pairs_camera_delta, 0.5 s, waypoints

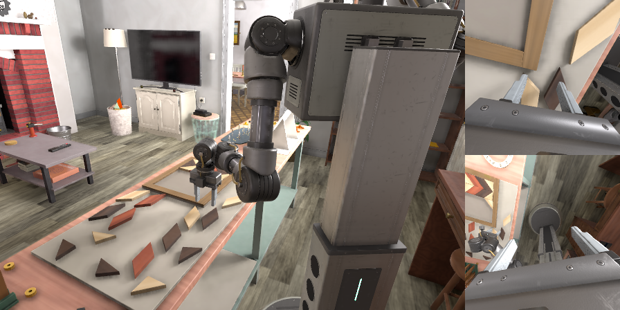R 349 -319 1003, -4 93 38, 100 0 9, 110. L -104 174 1050, -4 93 38, 91 19 -38, 60. Base. Camera 621, 4 -93 -38

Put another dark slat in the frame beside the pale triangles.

R: position x=+0 y=+0 z=+0 | L: position x=+25 y=+26 z=-45 rotation rx=-0.2 ry=+8.6 rz=+3.4 | base forward=+0 left=+0 turn_left=+0.0
